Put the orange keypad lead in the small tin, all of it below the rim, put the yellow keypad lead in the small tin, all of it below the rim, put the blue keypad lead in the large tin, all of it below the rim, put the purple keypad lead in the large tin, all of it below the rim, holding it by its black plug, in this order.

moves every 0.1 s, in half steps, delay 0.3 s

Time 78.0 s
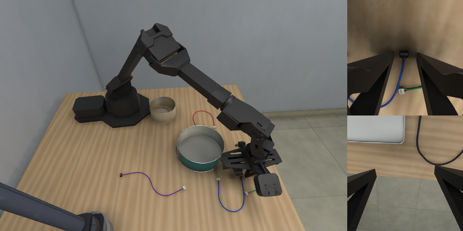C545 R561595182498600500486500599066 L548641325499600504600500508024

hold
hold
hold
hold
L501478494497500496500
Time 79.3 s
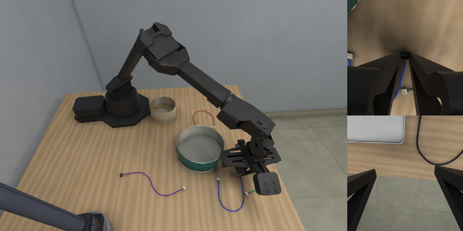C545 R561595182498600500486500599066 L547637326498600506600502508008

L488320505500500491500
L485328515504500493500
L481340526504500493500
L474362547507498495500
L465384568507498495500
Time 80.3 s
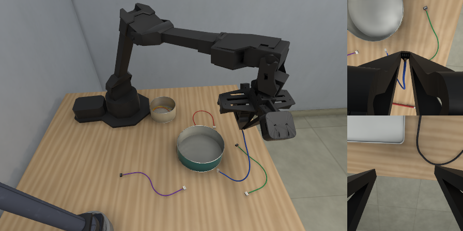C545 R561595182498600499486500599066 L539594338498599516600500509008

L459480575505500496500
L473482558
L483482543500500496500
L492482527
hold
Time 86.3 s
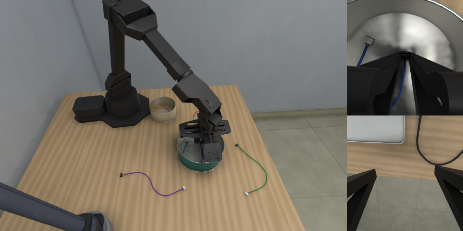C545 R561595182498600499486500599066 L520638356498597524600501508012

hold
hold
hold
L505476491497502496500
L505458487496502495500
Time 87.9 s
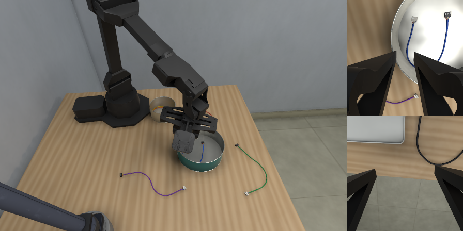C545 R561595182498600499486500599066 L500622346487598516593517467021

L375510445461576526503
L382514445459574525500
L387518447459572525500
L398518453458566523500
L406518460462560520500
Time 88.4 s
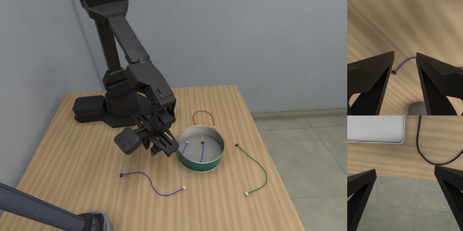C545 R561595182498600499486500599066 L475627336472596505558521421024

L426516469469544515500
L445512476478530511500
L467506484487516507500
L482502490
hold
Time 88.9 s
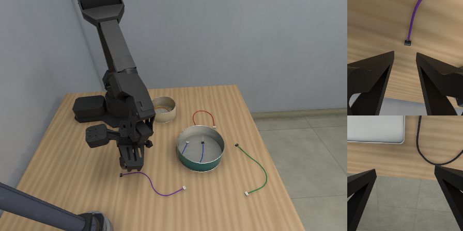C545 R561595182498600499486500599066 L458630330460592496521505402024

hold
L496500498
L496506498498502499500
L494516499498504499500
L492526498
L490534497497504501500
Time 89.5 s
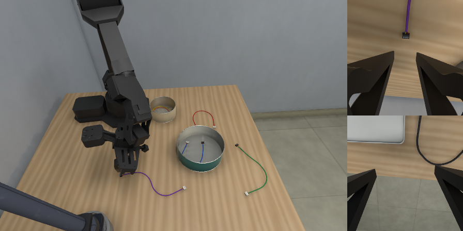C545 R561595182498600499486500599066 L456631329459591495519503402024

L489536494
L491532495
L492526493497502501500
L493518496
L493510496
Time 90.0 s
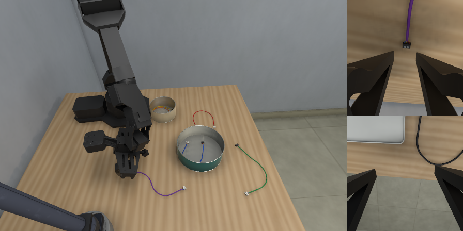C545 R561595182498600499486500599066 L455638329459591496517503402024

hold
L495500497497502501500
hold
L497498496497502501475
hold
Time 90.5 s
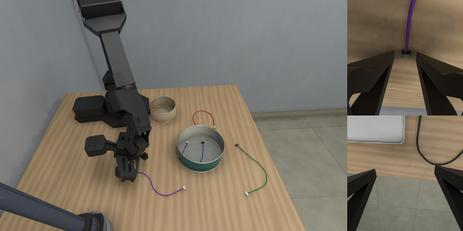C545 R561595182498600499486500599066 L455641329459591495517503401024

hold
hold
hold
hold
hold
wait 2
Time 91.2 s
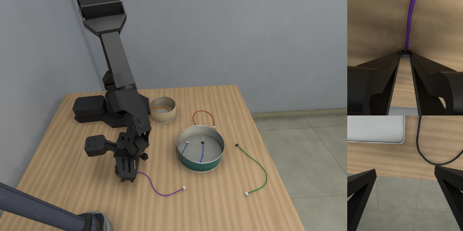C545 R561595182498600499486500599066 L455641329458591495516502401009

hold
L502490492496500498500
L506480489495500497500
L512466486
L519446483493498496500
L529422477
L535402474493496496500
L546380470
L552364467
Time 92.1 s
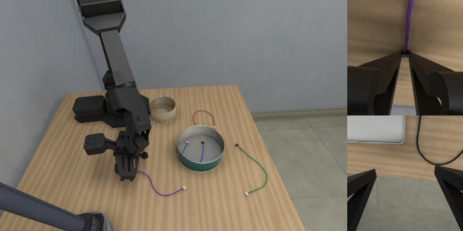C545 R561595182498600499486500599066 L456637328459591495516502401008

L559352471495494497500
L564344476495492497500
L559342484493488496500
L554344493492486498500
L547348505491482500500
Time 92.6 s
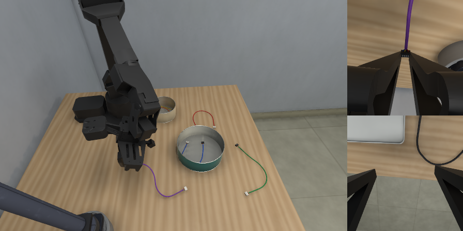C545 R561595182498600499486500599066 L464615324459591495518503402008

L545354518492478502500
L549370527492476502500
L558388536491476504500
L573414547491476504500
L584438555493476505500
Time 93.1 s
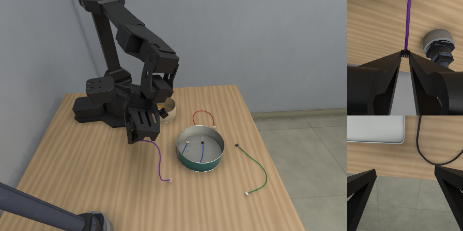C545 R561595182498600499486500599066 L473590325458590489529503404008

L593458560493476505500
L594472561493480505500
L585482553494482506500
L572486544495486504500
L553486529496490503500
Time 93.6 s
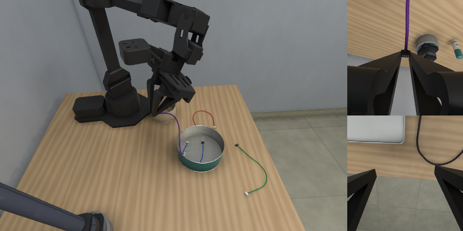C545 R561595182498600499486500599066 L489580336456588481544502410008

L536484517496494500500
hold
hold
hold
L505488498
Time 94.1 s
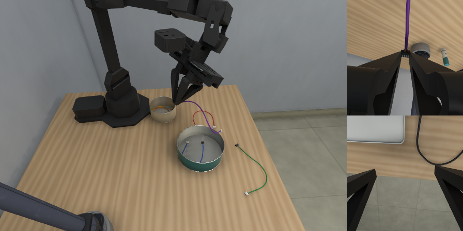C545 R561595182498600499486500599066 L499580342454586477550504414008

hold
hold
hold
hold
hold
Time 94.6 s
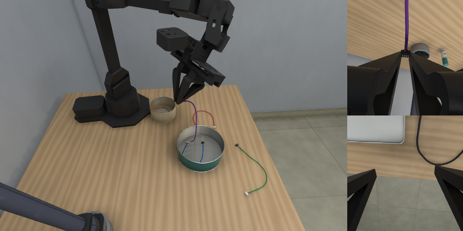C545 R561595182498600499486500599066 L499580342454586477550504414008

hold
hold
hold
hold
hold
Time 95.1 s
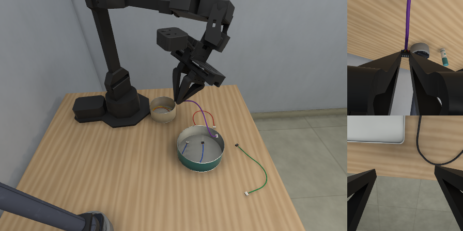C545 R561595182498600499486500599066 L499580342454586477550504414008

hold
hold
hold
hold
hold
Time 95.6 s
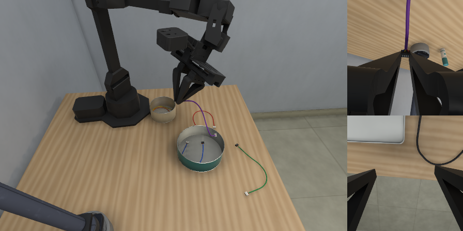C545 R561595182498600499486500599066 L499580342454586477550504414008

hold
hold
hold
hold
hold
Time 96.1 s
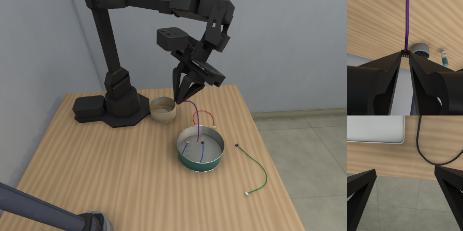C545 R561595182498600499486500599066 L499580342454586477550504414008

hold
hold
hold
hold
hold
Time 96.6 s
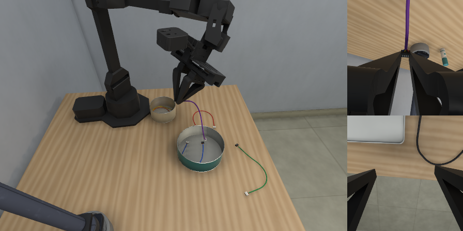C545 R561595182498600499486500599066 L499580342454586477550504414008

hold
hold
L503500504496492498500
L503514506497482496500
L506536510497462496500
R504488502 L508550511496444495500
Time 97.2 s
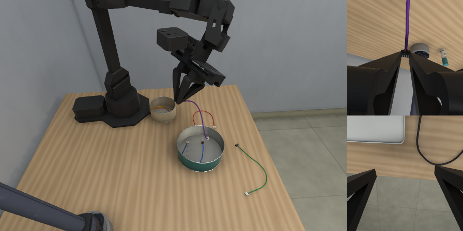C545 R561595182498600499486500599066 L499580342455586477551504414008

L508560507495430493500
L507568504495422493500
L504572500495418493500
L503574499494418494500
L506578497496428495500
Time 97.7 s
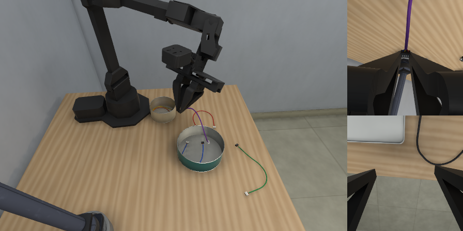C545 R561595182498600499486500599066 L501592344466587463577504437008

L512580495498442499500
L523578495502462501500
L531574494506480506500
L533574493511498513500
L533572493513506518500
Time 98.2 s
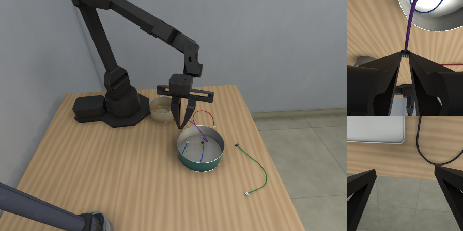C545 R561595182498600499486500599066 L502609344486587452597503477008

L533566490516510520500
L527564488519510524500
L518560487522504526500
L509556487522500526500
L504544489518498521500
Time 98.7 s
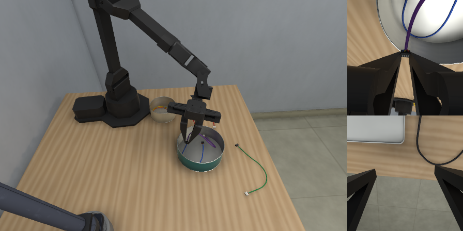C545 R561595182498600499486500599066 L507625343474589462596518477008

L505530491512496516500
L506514494
hold
hold
hold
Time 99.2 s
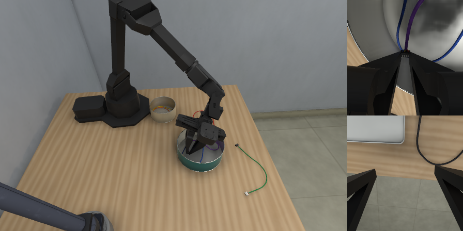C545 R561595182498600499486500599066 L507635342460588472592536482008

L508490493499500497510
L508490493499500497508
hold
L507490492
hold
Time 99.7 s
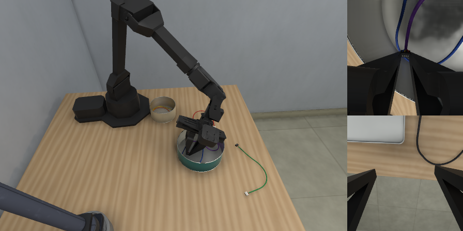C545 R561595182498600499486500599066 L507636342460588473591536482018

hold
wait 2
L512476495
L519458499498498495500
L527430505498498492500
L535402515500498488508
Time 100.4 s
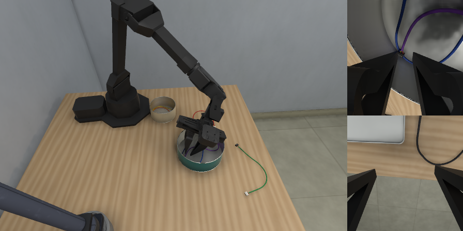C545 R561595182498600499486500599066 L507635342460588473591537482016

L544380524503498481500
L544374529509498475517
L540376531516498467500
L536382531521500461519
L531388531524500456500
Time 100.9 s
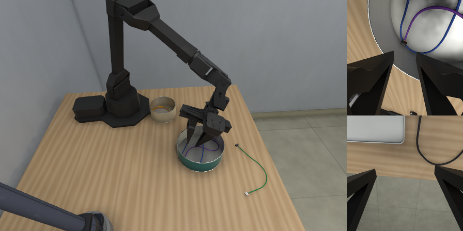C545 R561595182498600499486500599066 L512622346463590477593533484033

L528394529526502453518
L524402527525502454500
L522410526523500458500
L519426520517500466500
L516440513510500474500
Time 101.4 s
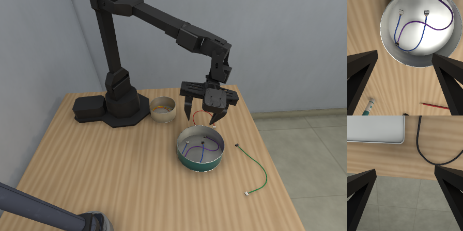C545 R561595182498600499486500599066 L517605353486599494598513488066

hold
L509464500
hold
hold
hold
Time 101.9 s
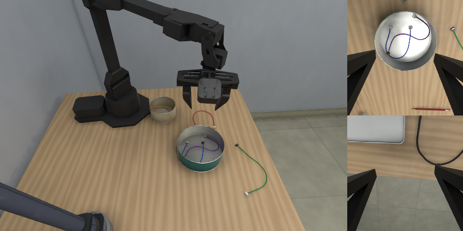C545 R561595182498600499486500599066 L519598356499600503599502488066

L503476495
hold
hold
hold
hold
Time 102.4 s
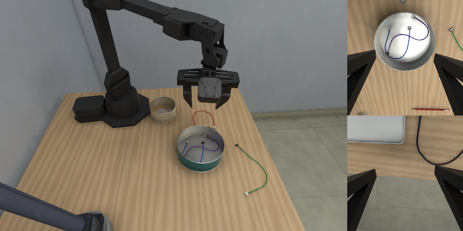C545 R561595182498600499486500599066 L519598356499600504599501488066

hold
hold
hold
hold
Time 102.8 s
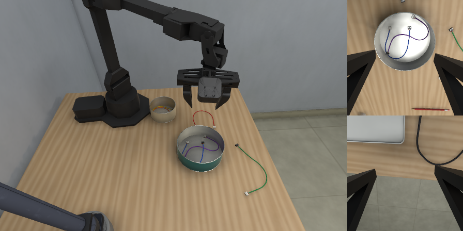C545 R561595182498600499486500599066 L519598356499600504599501488066

hold
hold
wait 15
L503478495497500494500
done
